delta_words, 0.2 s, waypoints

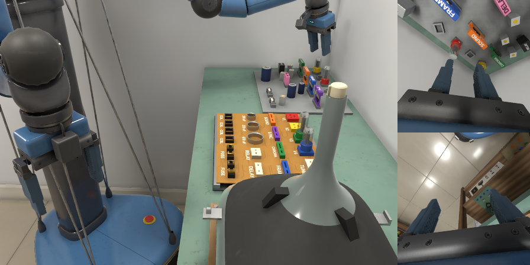R -221 360 438, 0 100 0, 66 0 75, 94. L 397 337 1112, 27 95 16, -51 0 86, 40. Base. Camera 1221, -1 51 86, 100 2 0

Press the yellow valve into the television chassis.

L right 32 down 17 away 84 tipaway 0 B500499500
